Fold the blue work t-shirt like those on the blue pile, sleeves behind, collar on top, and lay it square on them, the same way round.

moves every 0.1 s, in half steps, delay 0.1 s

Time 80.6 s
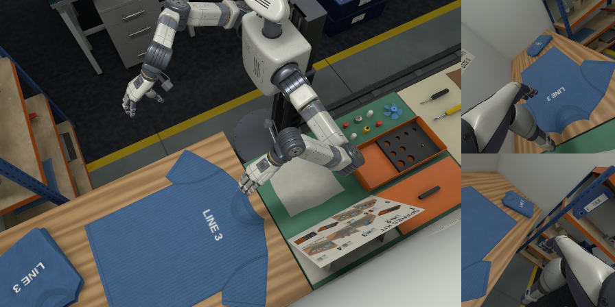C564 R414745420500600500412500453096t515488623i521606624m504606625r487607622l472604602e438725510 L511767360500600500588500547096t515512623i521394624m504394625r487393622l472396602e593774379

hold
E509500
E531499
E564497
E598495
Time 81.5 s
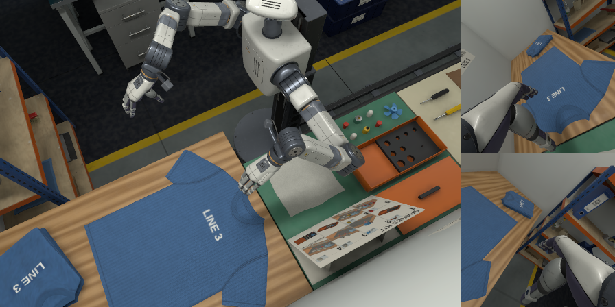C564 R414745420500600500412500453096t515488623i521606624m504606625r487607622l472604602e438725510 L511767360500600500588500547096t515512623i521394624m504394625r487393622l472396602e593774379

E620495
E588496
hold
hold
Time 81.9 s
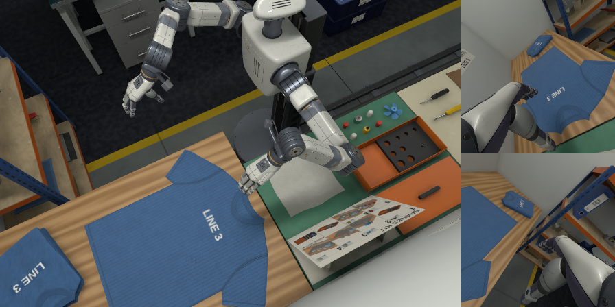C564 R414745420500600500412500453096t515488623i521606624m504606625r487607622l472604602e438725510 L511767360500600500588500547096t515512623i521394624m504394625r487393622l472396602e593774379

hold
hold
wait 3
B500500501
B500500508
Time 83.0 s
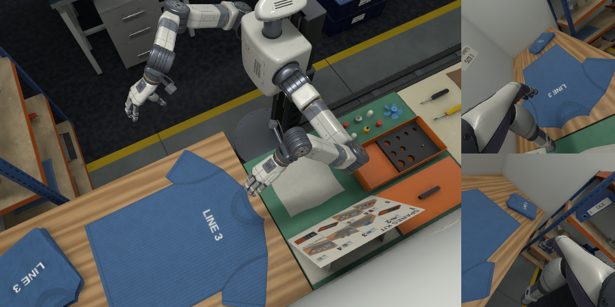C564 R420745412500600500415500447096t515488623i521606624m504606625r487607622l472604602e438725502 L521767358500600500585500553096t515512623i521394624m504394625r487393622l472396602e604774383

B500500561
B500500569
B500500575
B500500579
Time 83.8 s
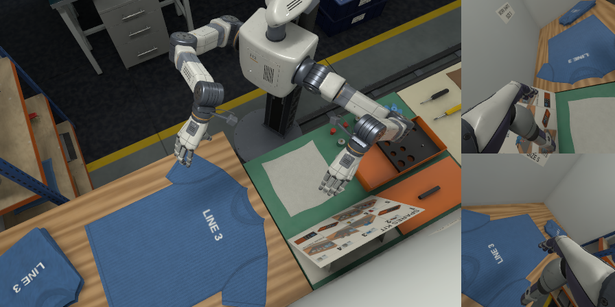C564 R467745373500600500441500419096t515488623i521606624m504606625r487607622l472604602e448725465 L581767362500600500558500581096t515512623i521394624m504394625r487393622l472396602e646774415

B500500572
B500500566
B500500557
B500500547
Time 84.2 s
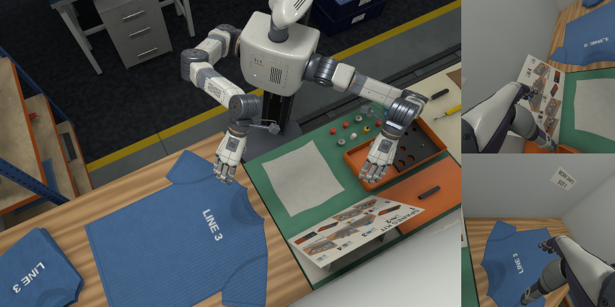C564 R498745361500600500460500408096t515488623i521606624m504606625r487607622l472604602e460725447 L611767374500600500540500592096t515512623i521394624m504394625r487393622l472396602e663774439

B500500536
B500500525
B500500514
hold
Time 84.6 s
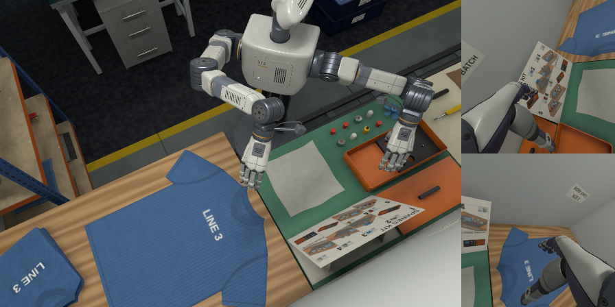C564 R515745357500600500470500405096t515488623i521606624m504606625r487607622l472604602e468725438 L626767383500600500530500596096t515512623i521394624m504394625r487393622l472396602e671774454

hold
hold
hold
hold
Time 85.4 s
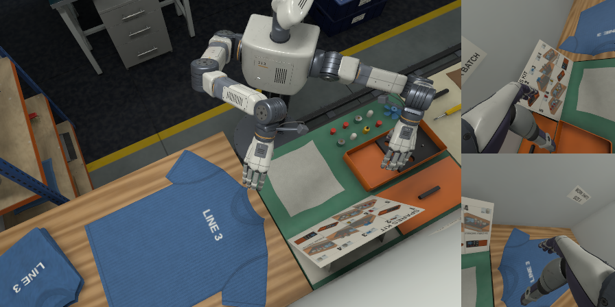C564 R516745357500600500471500404096t515488623i521606624m504606625r487607622l472604602e468725437 L627767383500600500529500596096t515512623i521394624m504394625r487393622l472396602e671774454

R500446500e503450501 L500446500e499448498
R500440500e505448502 L500442500e500444496
R500448500e503450501 L500448500e499450498
R500452500e501452502 L500452500e500452500
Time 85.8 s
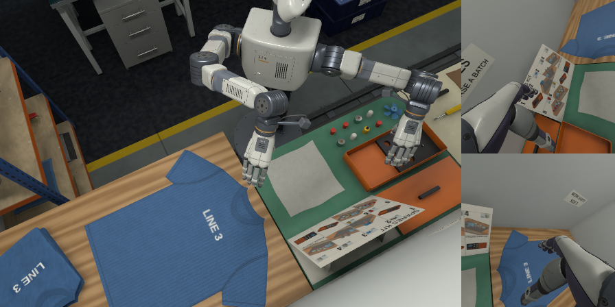C564 R516735357500600500471500404096t515488623i521606624m504606625r487607622l472604602e469715437 L627756383500600500529500596096t515512623i521394624m504394625r487393622l472396602e671764454

R500454500e500454500 L500454500e500454500
R500454500e500454500 L500454500e500454500
R500458500e497456499 L500456500e501456502
R500466500e493458499 L500466500e500462504
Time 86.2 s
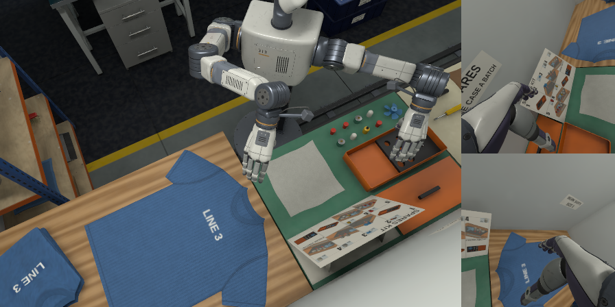C564 R516725356500600500471500404096t515488623i521606624m504606625r487607622l472604602e469706438 L627747383500600500529500596096t515512623i521394624m504394625r487393622l472396602e671754454

R500478500e493470499 L500478500e500476504
L500494500
hold
hold
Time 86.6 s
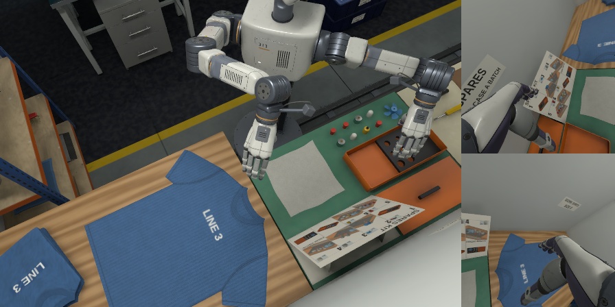C564 R516720357500600500471500404096t515488623i521606624m504606625r487607622l472604602e468700437 L627742383500600500529500596096t515512623i521394624m504394625r487393622l472396602e671749455

hold
hold
B500500498
B501499491
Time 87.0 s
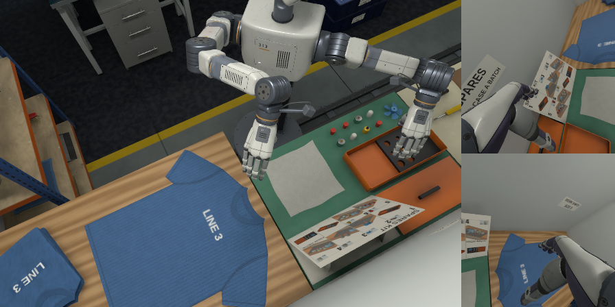C564 R516720357500600500471500404096t515488623i521606624m504606625r487607622l472604602e468700437 L627742383500600500529500596096t515512623i521394624m504394625r487393622l472396602e671749454

B502498477
B503497461
B504496446
B505495436
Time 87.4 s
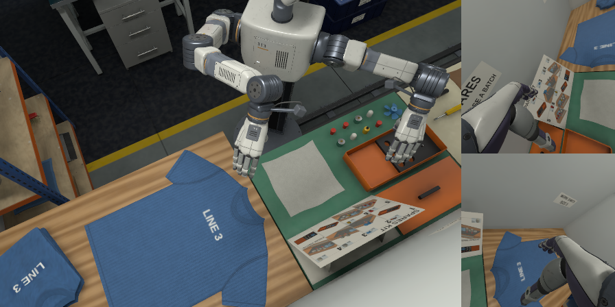C564 R506720358500600500465500406096t515488623i521606624m504606625r487607622l472604602e463700441 L619742378500600500535500594096t515512623i521394624m504394625r487393622l472396602e667749446

B506495428
B507495426
B507495427
B506496432
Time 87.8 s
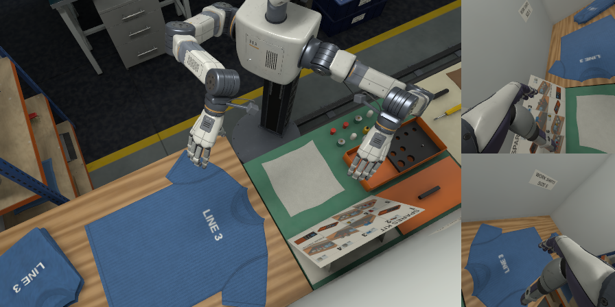C564 R473720366500600500447500415096t515488623i521606624m504606625r487607622l472604602e448700456 L588742363500600500552500585096t515512623i521394624m504394625r487393622l472396602e649749421

B505497441
B505498453
B504499468
B502499484
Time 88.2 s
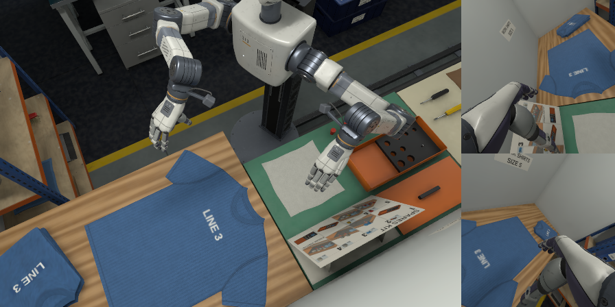C564 R447720378501600500433500425096t515488623i521606624m504606625r487607622l472604602e438700472 L559742356500600500566500575096t515512623i521394624m504394625r487393622l472396602e629749401

hold
hold
hold
hold
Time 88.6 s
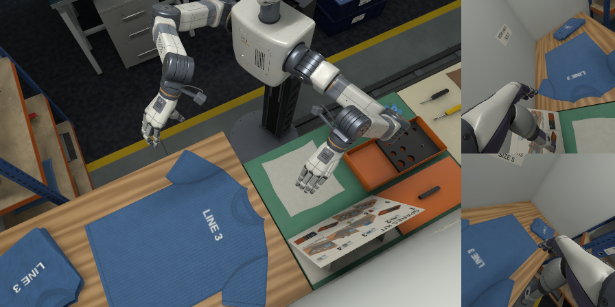C564 R443720381500600500431500427096t515488623i521606624m504606625r487607622l472604602e437700474 L554742355500600500568500573096t515512623i521394624m504394625r487393622l472396602e626749399

hold
hold
E490502
E465505
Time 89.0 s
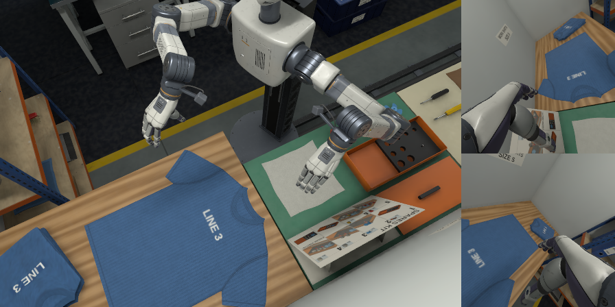C564 R443720380500600500431500427096t515488623i521606624m504606625r487607622l472604602e437700474 L554742355500600500568500573096t515512623i521394624m504394625r487393622l472396602e626749399

E431510
E397515
E372519
E361520
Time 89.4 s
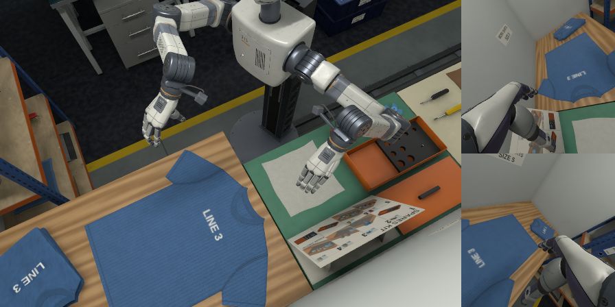C564 R443720381500600500431500427096t515488623i521606624m504606625r487607622l472604602e437700474 L554742355500600500568500573096t515512623i521394624m504394625r487393622l472396602e626749399

E365520
E383517
E414513
hold
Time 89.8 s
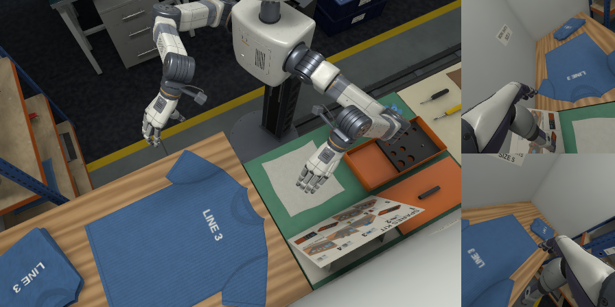C564 R443720381500600500431500427096t515488623i521606624m504606625r487607622l472604602e437700474 L554742355500600500568500573096t515512623i521394624m504394625r487393622l472396602e626749399

hold
hold
hold
hold
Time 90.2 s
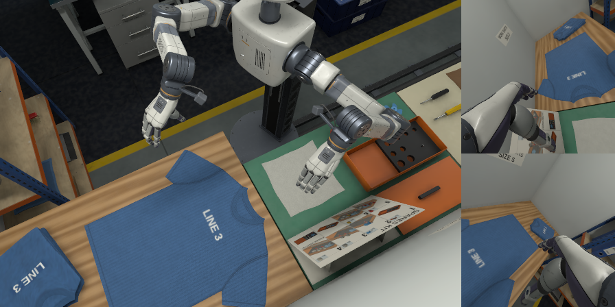C564 R443720381500600500431500427096t515488623i521606624m504606625r487607622l472604602e437700474 L554742355500600500568500573096t515512623i521394624m504394625r487393622l472396602e626749399

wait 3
R501502497499500498500
R504504494496502495500
R508506487491502492500
R513508481488504489500
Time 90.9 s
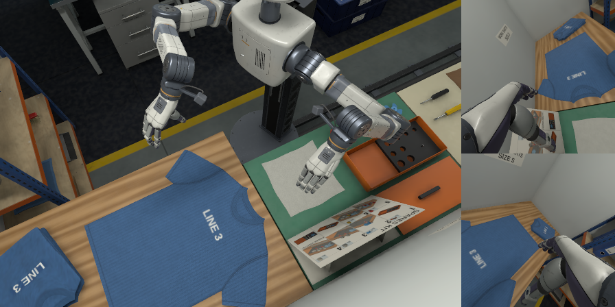C564 R444721380502600498431500428096t515488623i521606624m504606625r487607622l472604602e436700474 L554742355500600500568500573096t515512623i521394624m504394625r487393622l472396602e626749399

R517512475485506486500e496504499
R524512471481506481500e494504502
R529514467477508476500e492506503
R532514464475508470500e489512499
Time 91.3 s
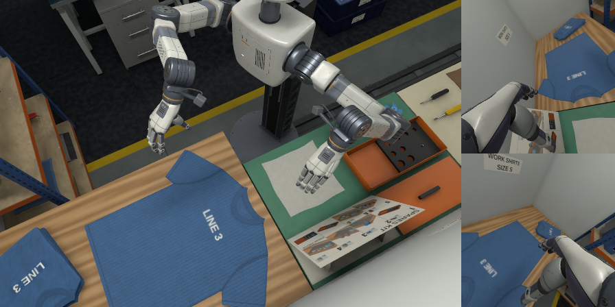C564 R448723374513598487428500430096t515488623i521606624m504606625r487607622l472604602e435702474 L554742355500600500568500573096t515512623i521394624m504394625r487393622l472396602e626749399

R537516460475510464500e489514499
R541514459474512458500e487516500
R548514459472514452500e485520501
R552510460472514446500e484520501
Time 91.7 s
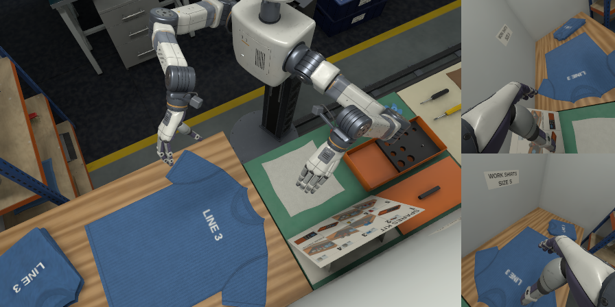C564 R457726366535588469424507435096t515488623i521606624m504606625r487607622l472604602e434704473 L554742355500600500568500573096t515512623i521394624m504394625r487393622l472396602e626749399

R555510463474516439500e484522501
R556506467476516432500e484522501
R558502470478516425500e482526502
R554496474479516418500e481528500
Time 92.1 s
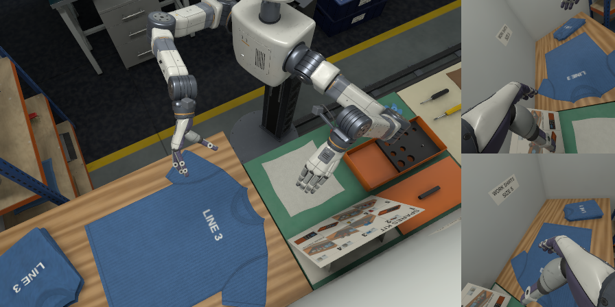C564 R469726357563559449425529440096t515488623i521606624m504606625r487607622l472604602e431708473 L554742355500600500568500573096t515512623i521394624m504394625r487393622l472396602e626749399

R552492479484516415500e482528502
R548492486488516407500e482528502
R544488492493516401500e482528504
R535488497497514396500e482530504
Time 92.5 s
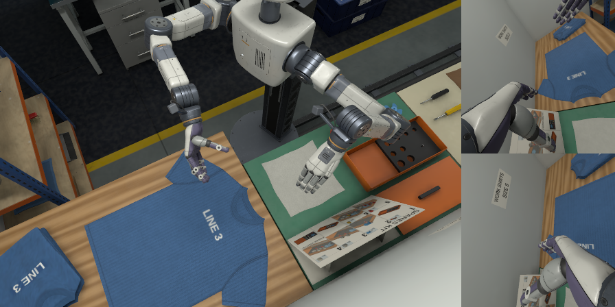C564 R480723353578509438447563443096t515488623i521606624m504606625r487607622l472604602e427714474 L554742355500600500568500573096t515512623i521394624m504394625r487393622l472396602e626749399

R525484500500510392500e482534504
R516488505505506387500e482534504
R509488508509504381500e484536503
R499492511515502373500e485538501
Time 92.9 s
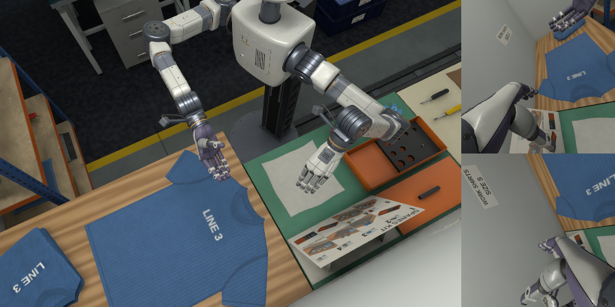C564 R484717353554451432510584447096t515488623i521606624m504606625r487607622l472604602e423721474 L554742355500600500568500573096t515512623i521394624m504394625r487393622l472396602e626749399

R488498508519500361500e489544497
R474506504525500353500e491546497
R460522499528500343500e496550493
R443542493530504336500e497554492
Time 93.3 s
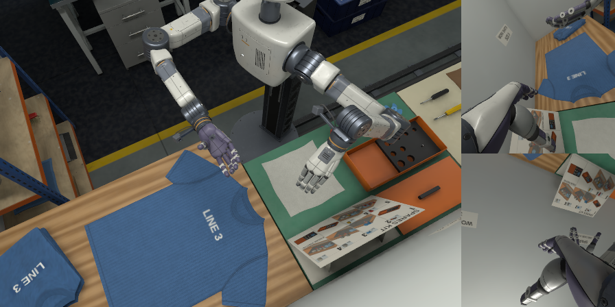C564 R478717354501436423574552458096t515488623i521606624m504606625r487607622l472604602e422727474 L554742355500600500568500573096t515512623i521394624m504394625r487393622l472396602e626749399

R434566492528508337500e501554491
R431588495528514341500e505548490
R432610504525522346500e506548492 Le500502500
R437626512522530356500e508546491
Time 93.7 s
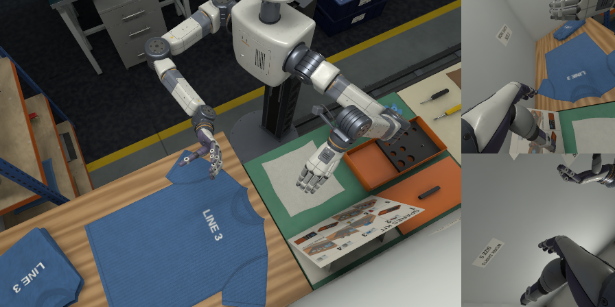C564 R463733353447487417581464454096t515488623i521606624m504606625r487607622l472604602e422738472 L554742355500600500569500573096t515512623i521394624m504394625r487393622l472396602e626749399

R445640524521536365500e506544494
R457646537520542375500e507542496
R473644545521546392500e509540495
R487634551522546406500e514536491
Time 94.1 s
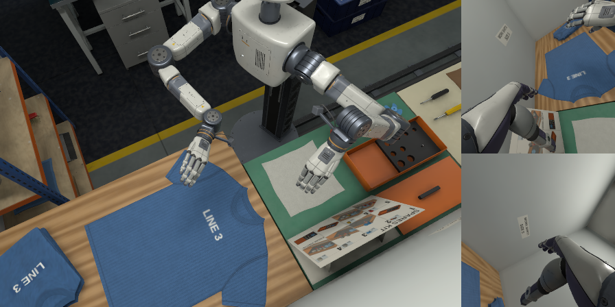C564 R453763359445551434512427433096t515488623i521606624m504606625r487607622l472604602e423747471 L554742355500600500568500573096t515512623i521394624m504394625r487393622l472396602e626750399

R500628552525544422500e514530491
R511610551527540436500e514524491
R521598552529536446500e514520491
R527586550529530455500e514518491
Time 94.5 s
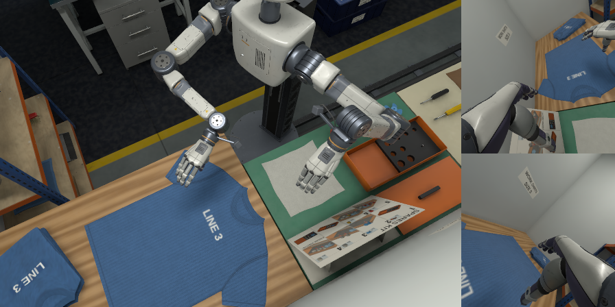C564 R454789370465585459456447427096t515488623i521606624m504606625r487607622l472604602e425753470 L554742355500600500569500573096t515512623i521394624m504394625r487393622l472396602e626749399

R529574549529526461500e514516491
R531566549527524466500e513518494
R530554547525522473500e513516494
R529546543523518475500e511514494
